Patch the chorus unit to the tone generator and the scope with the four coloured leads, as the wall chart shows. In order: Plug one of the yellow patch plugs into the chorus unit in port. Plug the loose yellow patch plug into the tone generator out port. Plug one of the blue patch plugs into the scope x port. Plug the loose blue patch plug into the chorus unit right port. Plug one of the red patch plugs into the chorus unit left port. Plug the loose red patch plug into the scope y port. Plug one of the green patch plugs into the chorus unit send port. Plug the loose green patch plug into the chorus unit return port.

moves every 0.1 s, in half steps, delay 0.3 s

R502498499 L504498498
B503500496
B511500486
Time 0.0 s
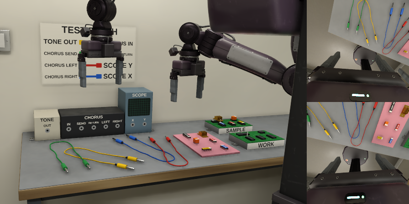C512 R534553516500600500576500565110e609527476 L466539489500600500577500564110e449445423

B522499472
R501502506 B532499460
B539498451
L500502509 B542497446
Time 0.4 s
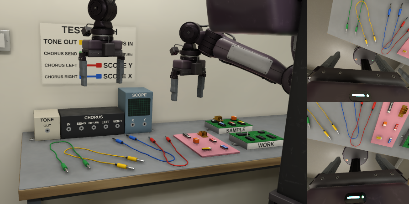C512 R535552519500600500578500562110e609527477 L466538493500600500578500562110e448445426

B543497444
B541498447
B536498454
B528498464
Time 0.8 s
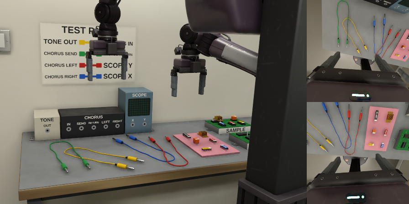C512 R538553543500600500588500548110e605527488 L467540530501600499588500548110e437445468

B518499476
B507500489
hold
hold
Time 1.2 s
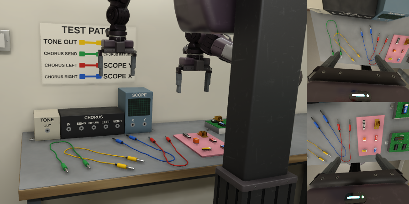C512 R544553556500600500593500538110e604527493 L471539551500600499593500538110e434445490

R501500497
hold
hold
hold
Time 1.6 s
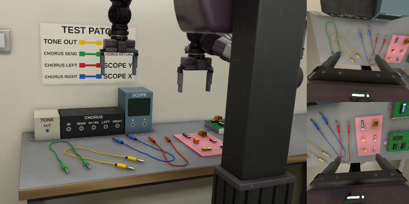C512 R545552555500600500593500537110e604527494 L472539551500600500593500537110e434445494

hold
hold
hold
hold
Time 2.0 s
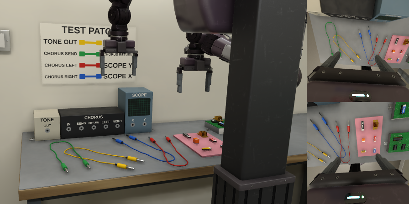C512 R544553557500600500593500537110e603527495 L472539553500600499593500537110e434445494

B500493500
B500484499
B500479499
B500485499
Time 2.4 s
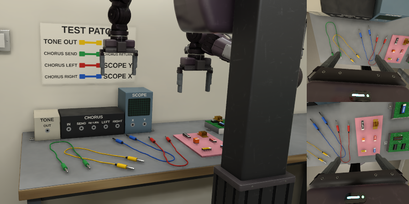C512 R544553556500600500593500537110e604527495 L472539552500600500593500537110e434445494

hold
hold
hold
hold
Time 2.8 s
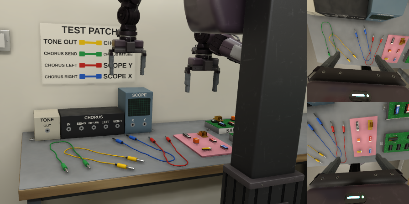C512 R553553560499600499593501537110e610527497 L481539556499600499593501536110e441445498

hold
hold
hold
hold
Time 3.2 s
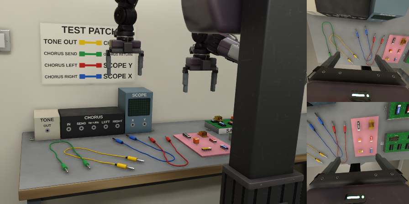C512 R550553558500600500593500537110e610527497 L477539554501600500593499537110e441445497

hold
hold
L501498497 B500505500
B501516500
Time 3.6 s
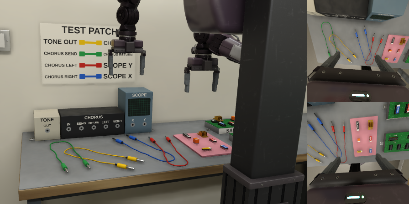C512 R551553559500600500593500537110e610527497 L479539555500600500593500536110e441445497

B501528499
B501534499
B501531500
B501519501
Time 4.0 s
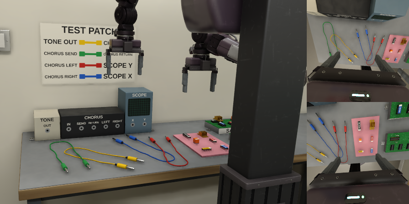C512 R547553558499600500593501537110e604527495 L475539554499600500593501536110e435445495

hold
hold
hold
hold
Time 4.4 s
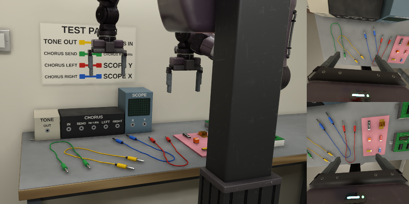C512 R534553553501600500593499537110e595527492 L461539549501600500593499537110e426445492

hold
hold
hold
hold
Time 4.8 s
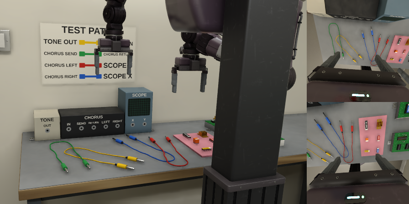C512 R539553555499600500593501537110e596527492 L467539551500600500593501536110e427445493

L507498501
hold
R518504504503500501500 L505506493501508502460
R537512515505500502500e508498480 L505524479503522501460
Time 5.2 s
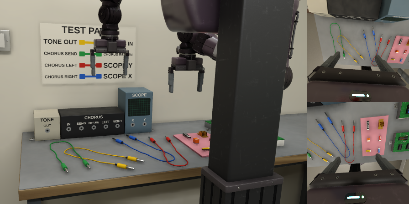C512 R536553554500600500593500537110e596527492 L464539550500600500593500537110e427445492

R563522526509500504500e515496463 L507540467505538502460
R586532534513500507500e536492456 L511550460510552502460
R601536542517500507500 L514556457512560501460
R607536546520500508500 L516556458511564499460
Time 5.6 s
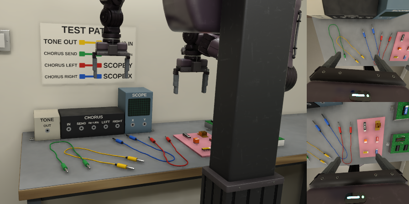C512 R544556558498600504593500537110e598527487 L465544547500600502598500521090e426447491

R602534544520500508500 L515552463511566499500
R590532539516500505500 L513550464510566497500e488516472
R568524530511500503500 L512550462509566495500
R544514520508500503500 L513548464511568494500e490526463
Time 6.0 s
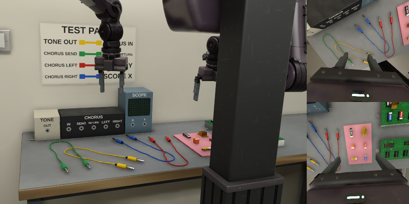C512 R564563566493599515593501537110e604524478 L468555539502600509598500480053e423450485

R523508510 L515546463510568493500e491532462
R513504502 L515546463508568494500e493536465
R507500501 L515546463507568492500e496530475
R504500500 L515546460506566490500e498528479
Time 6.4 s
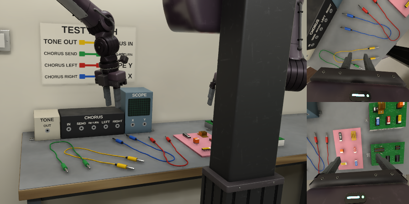C512 R577567572491597523593500537110e597522471 L471568530513598512571499430036e420457476

L516548458506568490500e503528494
L515550456503568489500e506522511
L515550456502566490500e508530516
L516552453502566490500
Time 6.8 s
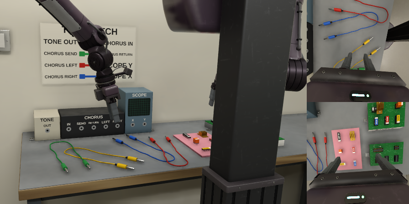C512 R578568572491597523593500537110e597523472 L473577523524597508534500406036e420462472

L515554451500562491500
L513550455498554492500
L510540463497542495500e515528524
L506524477498526496500e510522511
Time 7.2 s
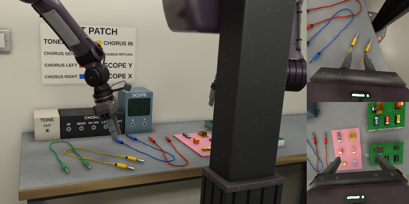C512 R578568572491597523593500537110e597523472 L476589513533594495484500401036e421468474

L504514487499512498500e506514503
L503506492500506500500
L503502496
hold
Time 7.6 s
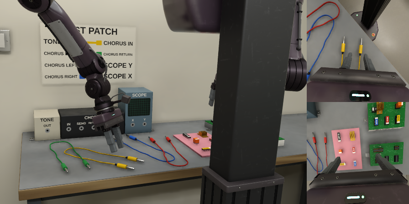C512 R578568572491597523593500537110e597522472 L478597506534593484458500409036e424474480

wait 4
R503498496 L503498496
hold
L503498496
hold
